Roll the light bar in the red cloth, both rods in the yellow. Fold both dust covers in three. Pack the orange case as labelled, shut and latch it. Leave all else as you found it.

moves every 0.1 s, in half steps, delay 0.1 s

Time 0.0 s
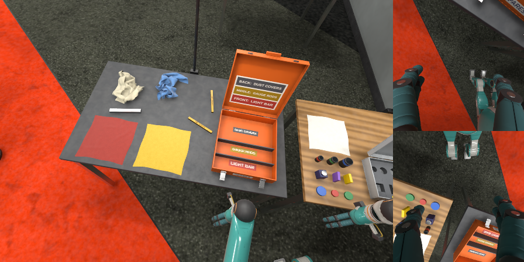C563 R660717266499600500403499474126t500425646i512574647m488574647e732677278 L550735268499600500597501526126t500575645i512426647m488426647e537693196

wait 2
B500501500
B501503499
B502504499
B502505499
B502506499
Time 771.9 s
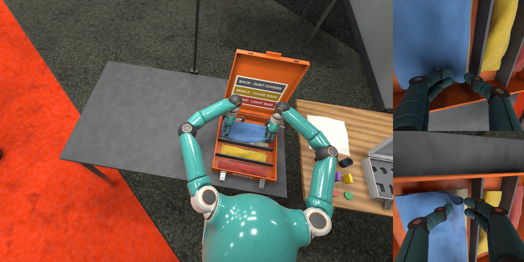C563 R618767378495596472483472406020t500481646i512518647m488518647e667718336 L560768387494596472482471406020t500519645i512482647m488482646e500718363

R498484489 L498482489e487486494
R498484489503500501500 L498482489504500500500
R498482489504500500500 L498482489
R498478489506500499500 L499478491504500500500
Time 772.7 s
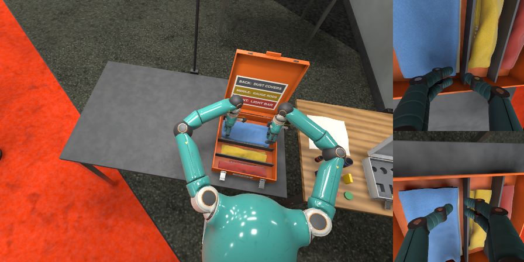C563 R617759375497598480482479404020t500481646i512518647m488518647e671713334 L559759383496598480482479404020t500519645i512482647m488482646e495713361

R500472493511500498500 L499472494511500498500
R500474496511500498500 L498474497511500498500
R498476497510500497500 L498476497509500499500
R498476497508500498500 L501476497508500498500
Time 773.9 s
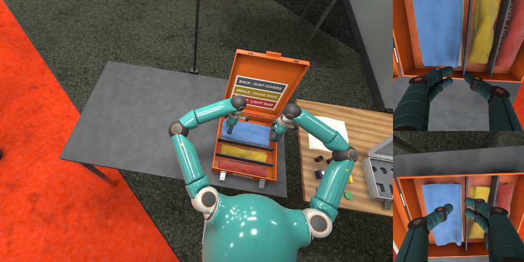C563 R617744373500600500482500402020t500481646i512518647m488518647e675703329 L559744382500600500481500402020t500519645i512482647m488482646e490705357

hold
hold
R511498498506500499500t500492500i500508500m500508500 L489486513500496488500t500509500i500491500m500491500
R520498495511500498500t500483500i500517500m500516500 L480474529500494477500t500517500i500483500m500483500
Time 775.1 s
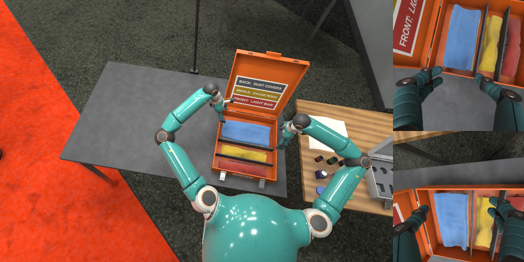C563 R627743371504598519482520404114t500434645i512565646m488564647e686702321 L550731397542591501495503400059t500539645i512463647m488462647e475707349

R523498495512500497500 L477472532499492471500
R523498495513500499500 L476472533499492471500
R522498494513500499500 L477472532500492472500
R524498493512500497500 L477472532500492472500
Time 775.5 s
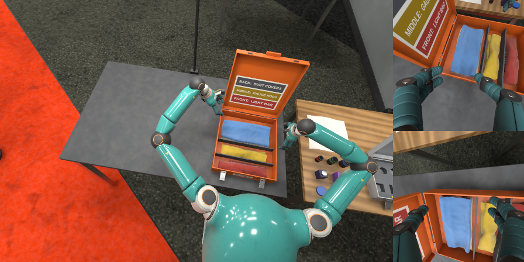C563 R632743370505596529482529406115t500433645i512566647m488565646e691702316 L545725404560580503501503400060t500539645i512462647m488462647e471709346

R523498495512500497500 L480472533499492471500
R521498497512500497500 L485474537499490471500
R521498497512502497500 L493474542499490471500
R520498495512502497500 L499476545499492471500
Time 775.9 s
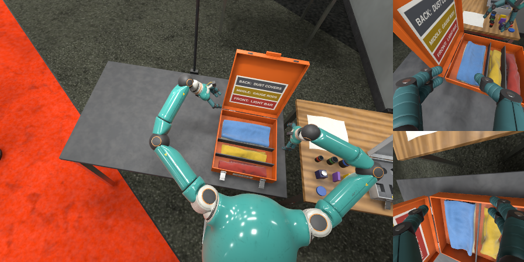C563 R636742370507592538483538409115t500433645i512566647m488565646e695703311 L542718411576565507509501400060t500539645i512462647m488462647e469711345

R521500497512500497500 L506476548499492471500
R521500497512500497500 L508478549497490472500
R520500498515500498500 L509478550497490472500
R518498499515500498500 L509478550499492471500
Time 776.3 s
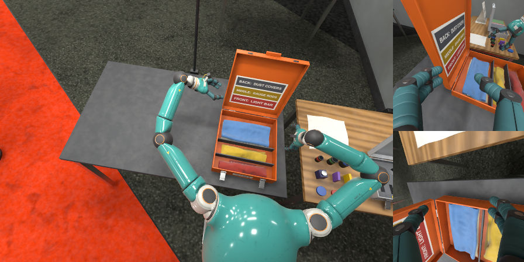C563 R641742369509588546483547413115t500433645i512566647m488565646e699703306 L543713422587548511515496401060t500539645i512462647m488462647e472715349

R520498498514500496500 L510478552499492471500e527512521
R520498498512500497500 L510478552499490471500e529512520
R520500498512500497500 L509476550497490469500e531512521
R520500498512500497500 L509478550497490469500
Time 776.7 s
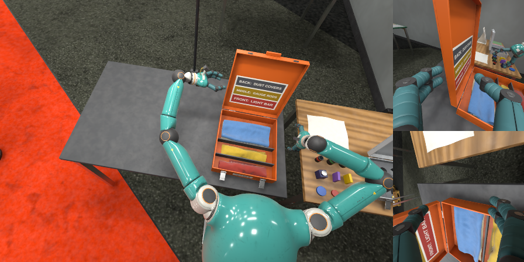C563 R645741369511583555484556419115t500433645i512566647m488565646e703704300 L546707433595528516519491402060t500539645i512462647m488462647e479717354

R520498498515500498500 L510476552499490471500
R519500496512500497500 L510482548498490473500
R511500498508500498500 L508488528499494482500
L502496511
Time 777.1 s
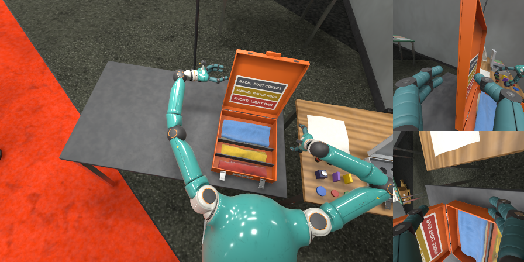C563 R649741368512577563486564425115t500433645i512566647m488565646e706705294 L548702443597508522523484404060t500539645i512462647m488462647e488720359

R500500500
hold
L502500499t500496500i500504500m500504500
L509500499t500495500i500505500m500505500
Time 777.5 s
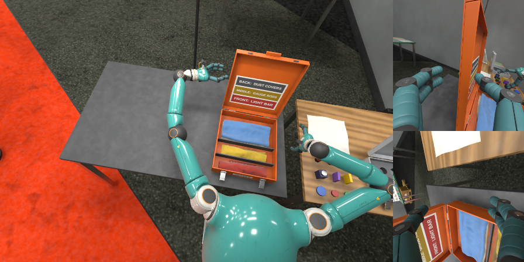C563 R649741368512576563486564425115t500433645i512566647m488565646e706705294 L548702444597507522523484404059t500538645i512463647m488463647e488720359

L517500497500502500500t500495500i500505500m500505500
L525500494t500495500i500505500m500505500
L525498494500502500500t500499500i500501500m500501500
L523500495t500492499i500506499m500506499
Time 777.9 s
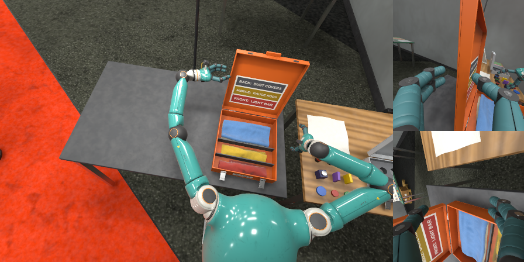C563 R649741368512577563486564425115t500433645i512566647m488565646e706705294 L552702443597507521522484404048t500533646i512468647m488468647e489720359

L523500495500502500500t500497500i500503500m500503500
L523500495t500492498i500506499m500506499
L524500497499502498500t500501500i500500501m500500501
L523502495i500499500
